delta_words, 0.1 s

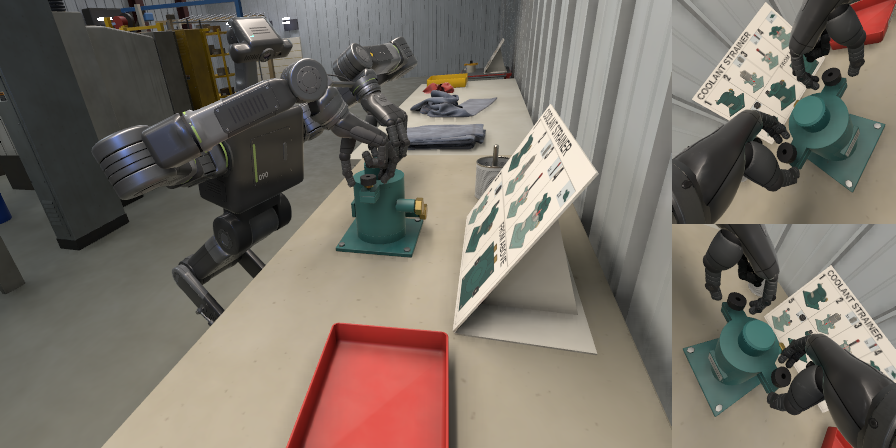R 37 263 747, 0 100 0, 98 0 19, 46, tips 16 16 125, 24 77 125, 6 77 125, -10 41 66, -22 39 60. L 89 263 894, 0 100 0, -66 0 75, 47, tips 15 -16 124, 24 -77 126, 7 -78 125, -10 -40 66, -21 -39 60. Base. Camera 436, -4 43 90, 99 10 0

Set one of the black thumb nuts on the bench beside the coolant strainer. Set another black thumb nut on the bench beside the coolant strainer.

R right 0 close 6t499505500i500497501m500496500r500500499l500500500 L right 0 tipaway 0 close 5t500496500i500504499m500503500r500500500l500500499 B500500500
